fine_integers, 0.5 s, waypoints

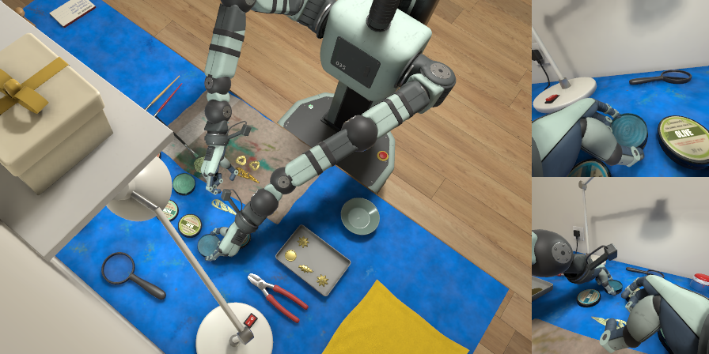R 636 -54 78, 12 68 -72, 99 -4 12, 25, tips 13 13 90, 13 65 92, 5 37 63, -8 34 55. L 771 5 14, 30 -55 -78, -88 -48 0, 37, tips 13 -7 105, 13 -75 106, 5 -38 53, -8 -35 47. Camera 1026 291 1291, -36 -21 -91, -62 78 6
63578,-5408,7755,-18163,-18278,-8419,2533,1329,1320,9033,1348,6529,9168,537,3698,6260,-822,3381,5530,77054,488,1404,23039,-13728,8126,3700,1320,-697,10471,1295,-7517,10556,527,-3798,5287,-811,-3515,4705

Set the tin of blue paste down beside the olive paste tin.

62686,-6421,6129,-18046,-20942,-4377,2572,1325,1288,9030,1342,6550,9172,538,3698,6287,-822,3381,5497,77037,528,1238,23043,-13717,8103,2200,1355,-2500,10283,1390,-5755,10474,527,-3800,5278,-809,-3519,4697
